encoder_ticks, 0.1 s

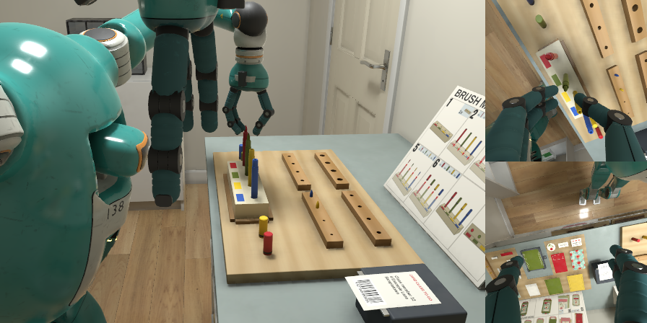R joints 131 104 -74 114 125 -115 -44, 321 -354 374, 0 0 -100, 0 100 0, 126, tips 0 -75 146, 12 74 147, -12 74 147. L joints 102 97 -74 131 -73 86 35, 355 291 183, 0 0 -100, 93 -38 0, 24, tips 0 21 145, 12 -20 146, -12 -20 147. Torso joints 449. Base. Camera 379 -688 493, -3 93 -37, 100 4 1
3535,3228,1208,3341,3471,740,1552,126,0,-75,146,12,74,147,-12,74,147,3212,3150,1203,3538,1216,3023,2445,24,0,21,145,12,-20,146,-12,-20,147,449,0,0,2048

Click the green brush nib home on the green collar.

3535,3228,1208,3341,3471,740,1552,126,0,-75,146,12,74,147,-12,74,147,3198,3147,1197,3543,1199,3008,2449,16,0,16,145,12,-16,146,-12,-15,147,449,0,0,2048
